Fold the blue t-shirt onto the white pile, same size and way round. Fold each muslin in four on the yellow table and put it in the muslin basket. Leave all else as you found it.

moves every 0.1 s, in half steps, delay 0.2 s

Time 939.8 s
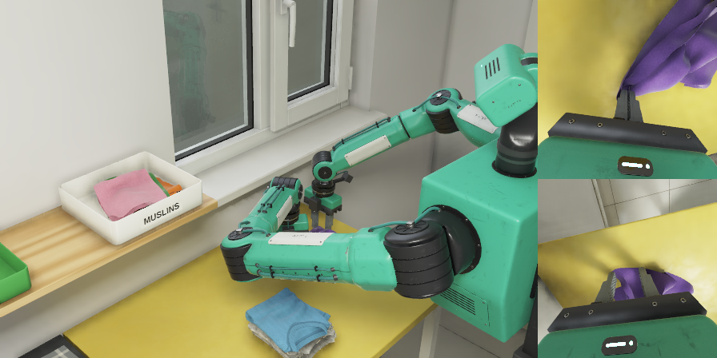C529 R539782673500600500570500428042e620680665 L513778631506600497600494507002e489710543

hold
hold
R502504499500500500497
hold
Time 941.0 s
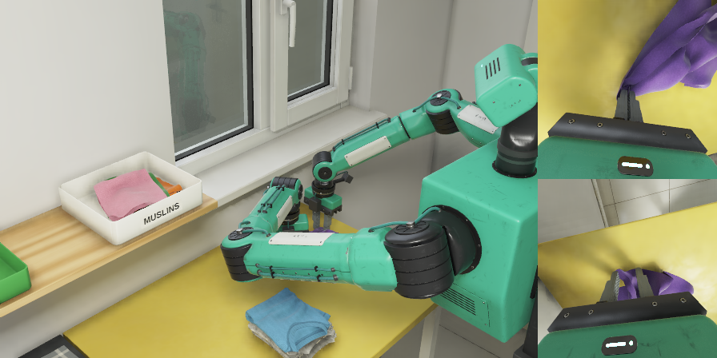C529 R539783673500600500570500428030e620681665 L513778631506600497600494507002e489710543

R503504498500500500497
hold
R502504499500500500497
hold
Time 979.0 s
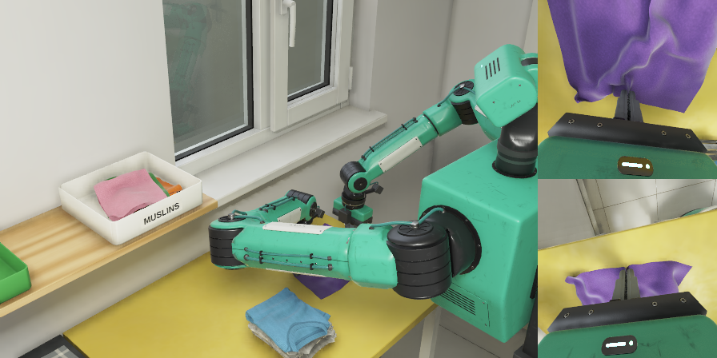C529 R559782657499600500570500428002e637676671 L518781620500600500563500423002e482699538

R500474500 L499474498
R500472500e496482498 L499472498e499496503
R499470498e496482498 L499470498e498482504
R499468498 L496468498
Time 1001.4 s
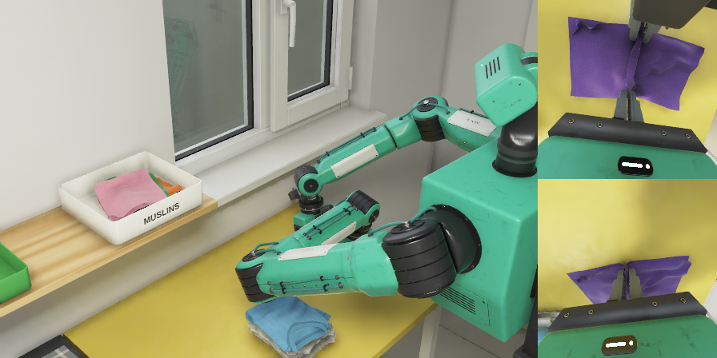C529 R534778639514598484574500567008e609683659 L550777620486598515574500567004e497724542

R499470498 L499470498
R499470498 L499468498e490482507
R499468498e497480499 L499468498
R499466498 L499468498
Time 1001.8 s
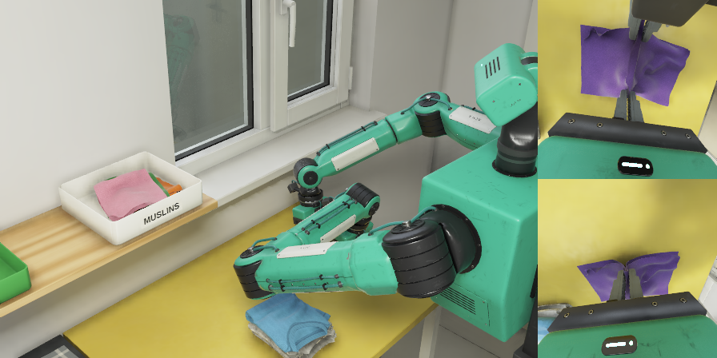C529 R533772639514598484574500567008e610680660 L550771620486598515574500567004e496722543

R498464497 L498466497
R498466497 L498466497
R495464496 L495464496
R494462495 L492462496
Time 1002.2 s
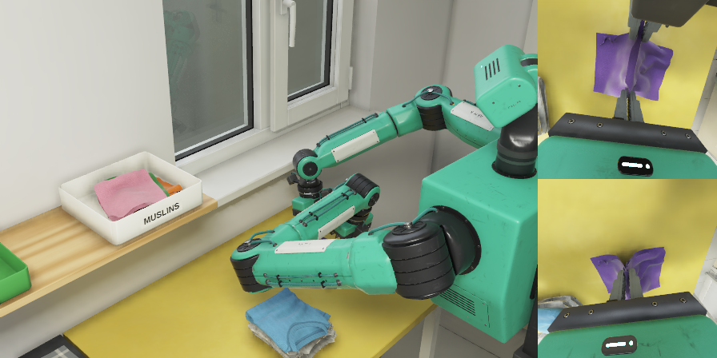C529 R533765639514598484574500567008e611676661 L549764620486598515574500567004e494718544

R493462493 L491462494
R492464491 L490464492
R489466491e490480492 L489466491
R488466489 L488466489
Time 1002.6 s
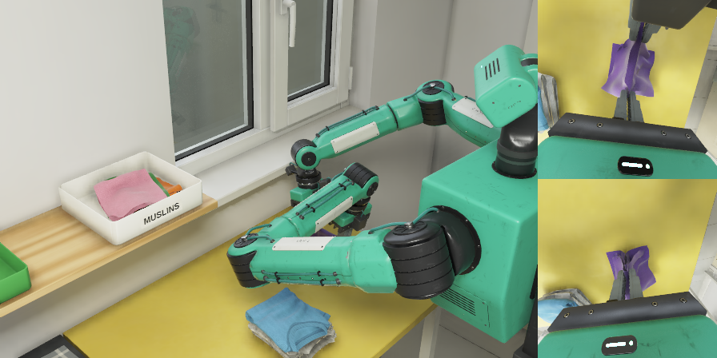C529 R531757638514598484574500567008e611672660 L547756619486598515574500567004e492715544

R487470487 L487470487
R487476487 L488478489
R487480487 L488482489
R488486489 L487484487
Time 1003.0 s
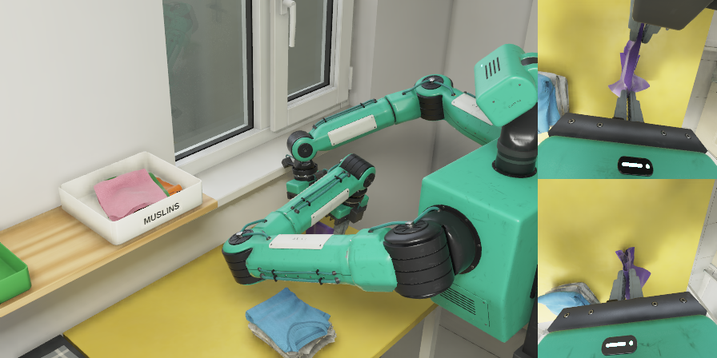C529 R528750636514598484574500567008e609668659 L544749617486598515574500567004e490712543

R485488489 L485486486
R484490487 L485490486
R485492486 L484492487
R487494487 L484494487
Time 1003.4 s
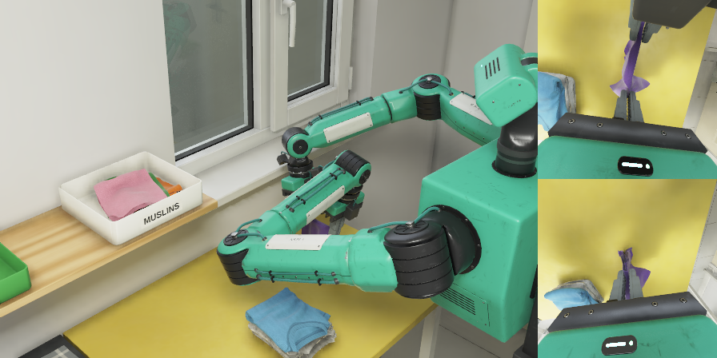C529 R525747634514598484574500567008e606667657 L541746615486598515574500567004e487710540

R486496490 L488496489
R489496491 L490496490
R495496493 L495496493
R501498497
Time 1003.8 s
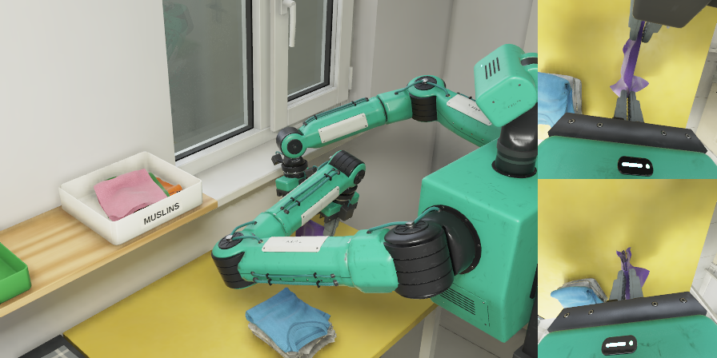C529 R521746632514598484574500567008e602668655 L537745613486598515574500567004e485710537

hold
hold
hold
hold
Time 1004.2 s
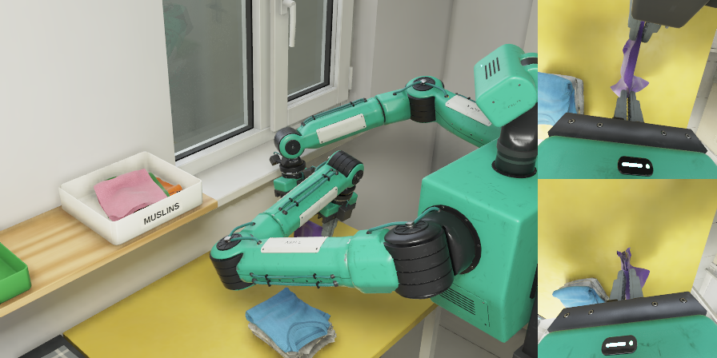C529 R520746631514598484574500567008e602668655 L537745612486598515574500567004e484710536

hold
Le498494501
hold
hold
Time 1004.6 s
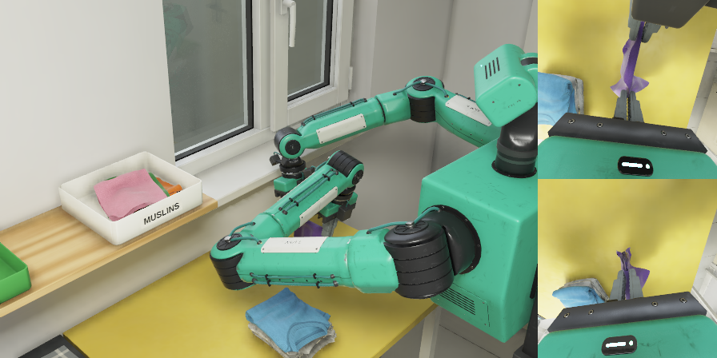C529 R520746631514598484574500567008e602668655 L537745612486598515574500567004e484709536

L503500498
hold
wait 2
R502498499498500504500 L502500499499500503500e499490506
R500500500496500505500 L502500499496500505500e499480513
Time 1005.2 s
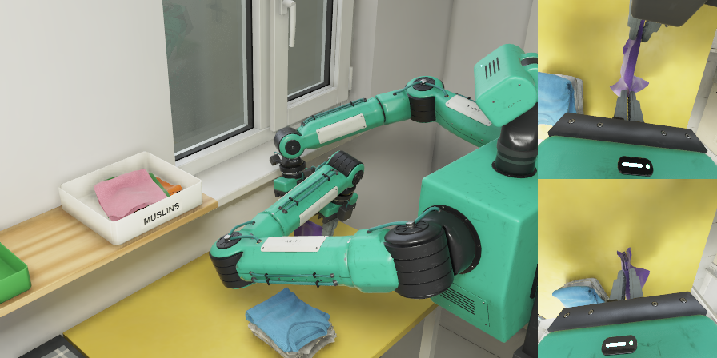C529 R520746631514598484574500567008e602668655 L537745612486598515574500567004e484709536

R504502502495500506500 L504502499495500506500e502478518
R504504502493500507500 L506502501493500507500e503474522
R504504502491500508500e514508510 L506504501493498507500e507476524
R505504504492500510500 L505504504492498510500e508476526
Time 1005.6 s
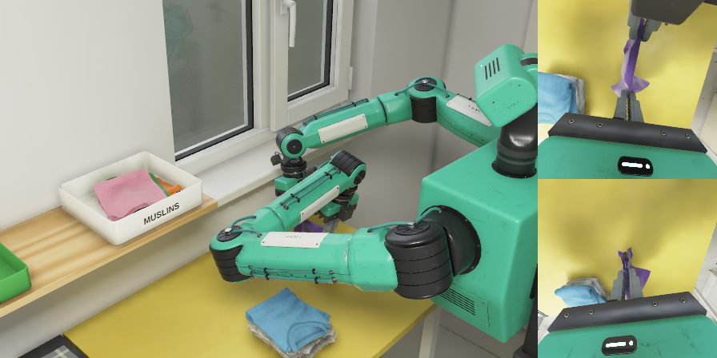C529 R520746631511598482574504567008e604669656 L537745612483598513574504567004e484705538

R506506505492500510500 L508506504492500510500e512474531
R509510506491500511500 L509508503491500511500e515476533
R510510508491500511500 L512510506490500510500e518480534
R511512509491500511500 L511514509490500510500e520476537
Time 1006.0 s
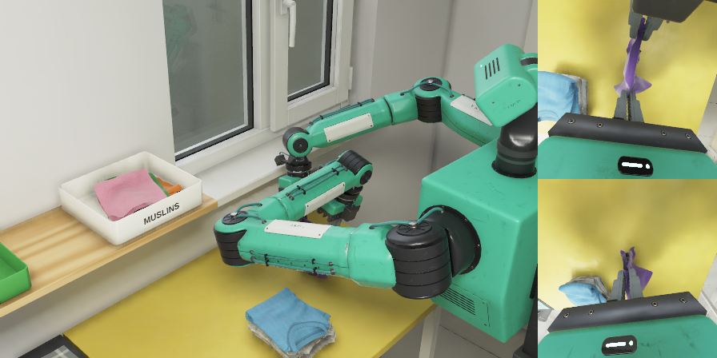C529 R521748633504597476573513567008e608670659 L538747613476597507573513567004e486700544

R513516513489500512500 L513516513489500512500e525468543
R519518516487500513500 L517518515489500512500e534468549
R520518518489500512500 L520518518489500512500e536466548
R522520519490500510500 L521518520491500511500e537464547
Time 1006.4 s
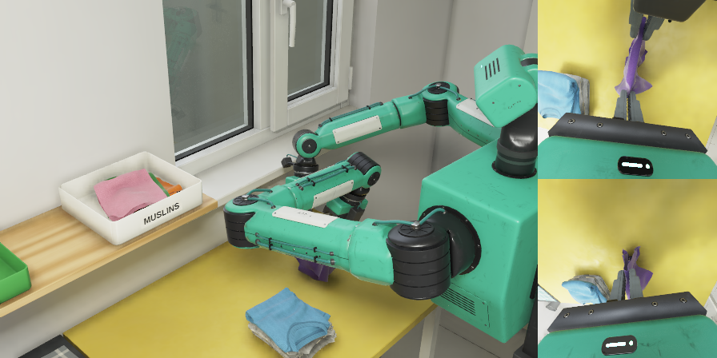C529 R524751635496595469572524565008e615675663 L541750615468595499572525565004e491694553

R521520520493500507500 L521518520495500506500e536468541
R521518520496500505500 L521518520498500504500e530486530
R521516520 L522516521499500503500e534510528
R525518522498500501500 L524516520498500501500e530516523
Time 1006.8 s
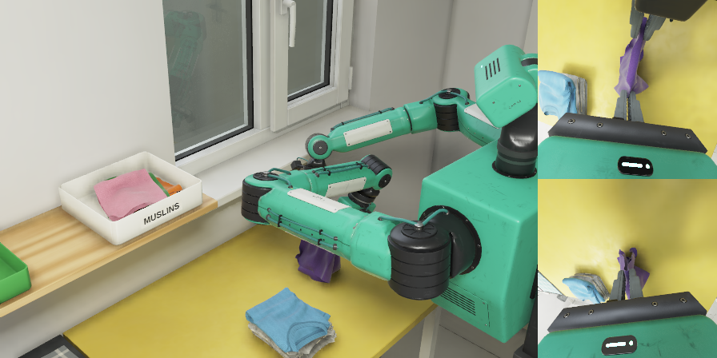C529 R528756640489592462570535563008e624681667 L545755620461592492569535563004e499686563

R525518522498500501500 L524518520498500501500
R523518523499500503500 L525520522499500503500
R522518521 L525520522
R524520520 L522518521
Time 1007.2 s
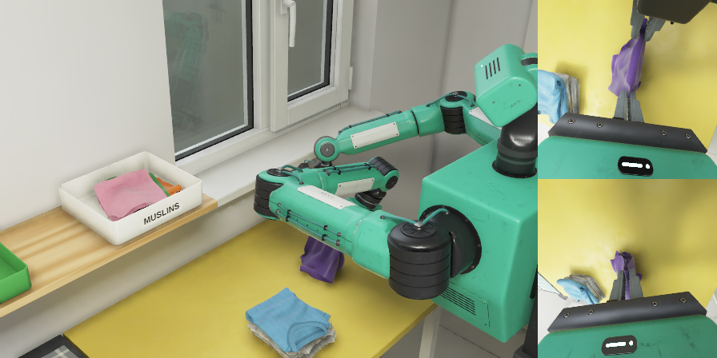C529 R533760645487591460569537562008e630683668 L550759625460591491569537563004e506688568

R524520520500500500500 L521518520500502500500
R522520521 L522520519
R521520520 L522520519
R520520518e510510500 L521520520
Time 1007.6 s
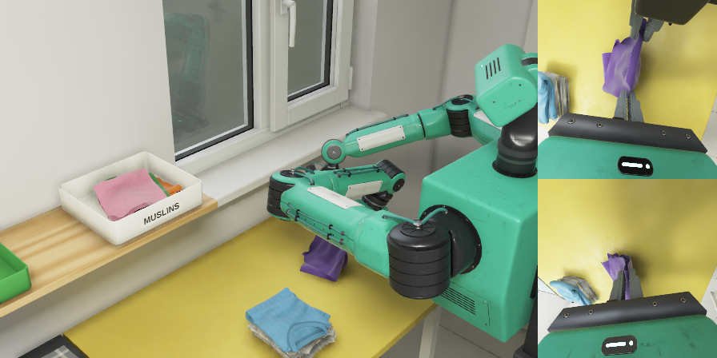C529 R538765650487591460569538562008e635687669 L555764630459591490569538562004e513692573

R521518520e508504502 L521520520
R521518520 L521518520
R520516518 L520516518
R520516518 L520514518
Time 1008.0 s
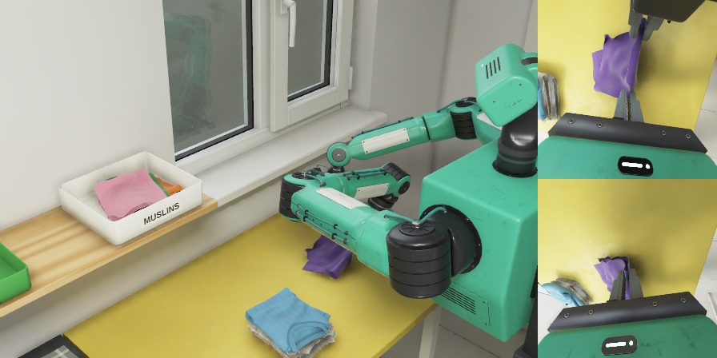C529 R543770655487591460568538562008e638688670 L560769635459591490569538562004e520695576

R520516518 L521516517
R519514516 L519514516
R516512516 L517512515
R516512516 L516512513
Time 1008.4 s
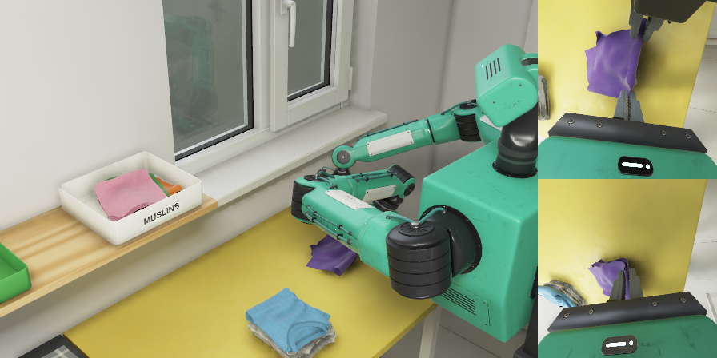C529 R548774659487591460569538562008e641690670 L565773640459591490569538562004e527698579

R516512513 L516510513
R515510511 L513508513
R512508511 L513508513
R512506511 L512508511
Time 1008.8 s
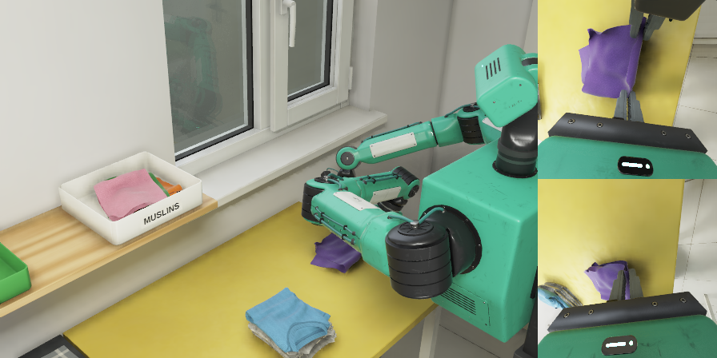C529 R551777663487591460569538562008e644692671 L568776643459591490569538562004e533701580

R511506509e497502499 L511506509
R509506506 L509506506
R504502502
hold
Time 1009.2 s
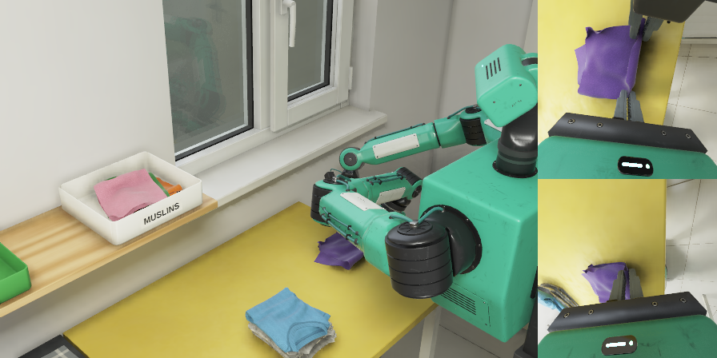C529 R554779666487591460569538562008e646693671 L571778646459591490569538562004e538702582

hold
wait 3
R498496497
hold
hold
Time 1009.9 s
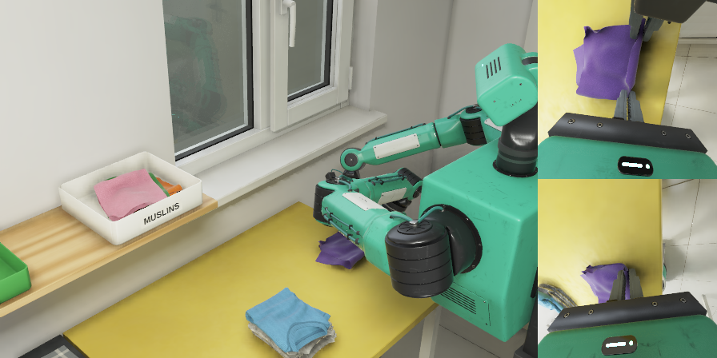C529 R555780667487591460569538562008e646693671 L572779647459591490569538562004e539702582

L499498496
hold
R501498497500500500520
hold
hold
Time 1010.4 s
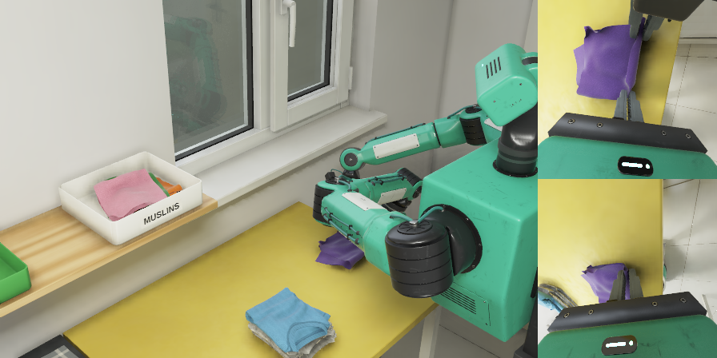C529 R554780667487591460569538562008e646693671 L571779647459591490569538562004e539702582

hold
R499492503
R497484514
R497476517502502499500
R496472512504502495500
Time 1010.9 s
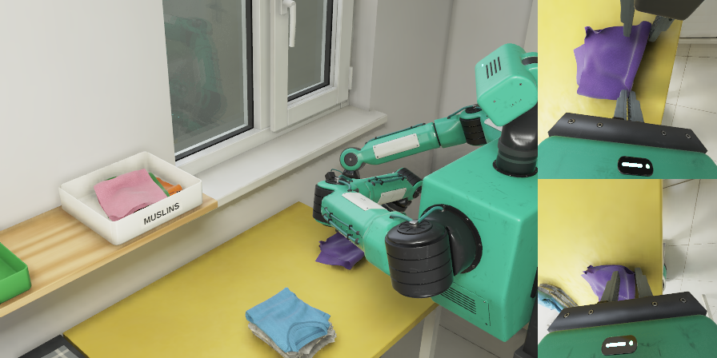C529 R554779667487591460569538562028e646693671 L571779647459591490569538562004e539702582

R494468509506504491500
R493466505508508487500
R494464502511508485500e476466500
R494466499511508485500e470464499
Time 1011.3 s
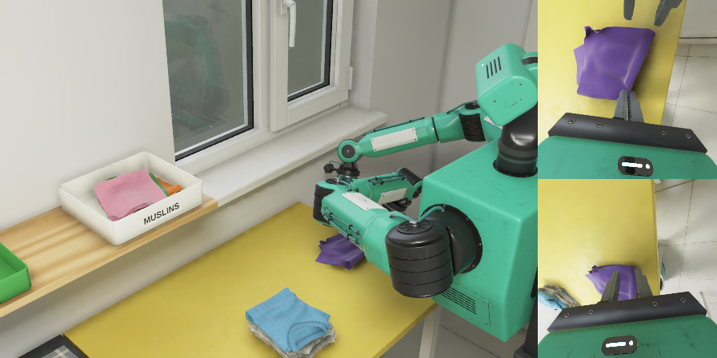C529 R553774671489592462571534562028e644690671 L572779647459591490569538562004e539702582

R495474496511510485500
R493484493514508488500
R492492488514508493500
R489496481515508497500
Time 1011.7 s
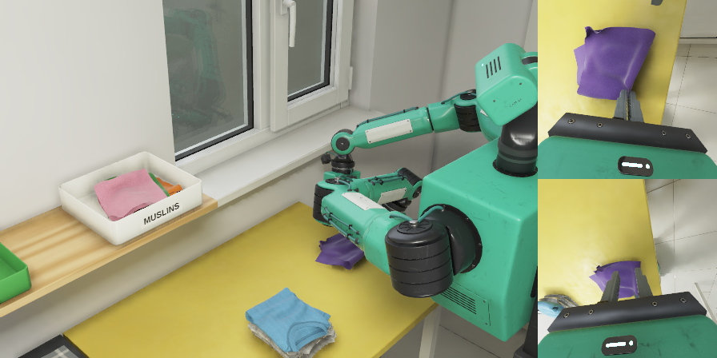C529 R552767671497595470578521559028e640682671 L571779647459591490569538562004e539702582

R485498474514506500500
R480496468514506500500
R477498463513506498500
R474498459513506498500
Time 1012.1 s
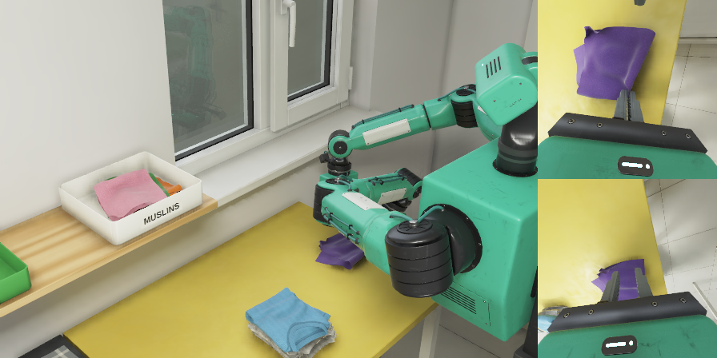C529 R549767668499598481582512556028e637679670 L572779647459591490569538562004e539702582

R475496457514504500500e462484490
R477496455514504500500e460482488
R476498454512506499500e459492487
R476498454511506498500e461496486
